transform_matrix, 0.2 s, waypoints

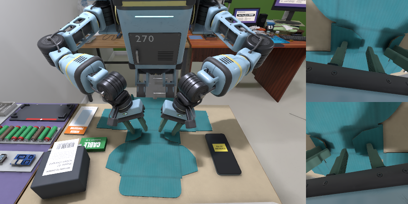R 532 -51 831, 1 34 -94, -1 -94 -34, 44. L 534 59 830, 0 -33 -94, -1 -94 33, 44. Base. Camera 949 25 1293, -79 -4 -62, -4 100 -1
right matrix: 1.000 -0.007 0.008 0.532 -0.009 -0.939 0.344 -0.051 0.005 -0.344 -0.939 0.831; gripper: 0.044
left matrix: 1.000 -0.013 0.001 0.534 -0.012 -0.942 -0.335 0.059 0.005 0.335 -0.942 0.830; gripper: 0.044
base: 0.000 0.000 0.000

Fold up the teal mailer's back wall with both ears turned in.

right matrix: 1.000 -0.007 0.007 0.532 -0.009 -0.939 0.345 -0.051 0.004 -0.345 -0.939 0.828
left matrix: 1.000 -0.013 0.000 0.534 -0.012 -0.942 -0.337 0.057 0.004 0.337 -0.942 0.826
